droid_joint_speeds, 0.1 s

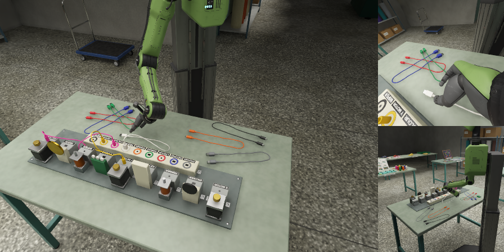R joints -5 23 83 -114 -146, 230 -436 56, -7 -68 -73, -90 35 -25, 17, tips 15 24 124, 15 69 126, 6 43 75, -10 40 66. Torso joints 870. Base. Camera 1113 -446 796, -71 24 -66, 33 95 -1

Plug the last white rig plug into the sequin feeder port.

[-0.01, 0.00, 0.02, 0.00, 0.01, 0.83, 0.000, 0.000, 0.000, 0.000, 0.000, 0.000, 0.000, 0.000, 0.000, 0.000, 0.000, 0.000, 0.000, 0.091, 0.000, -0.01]
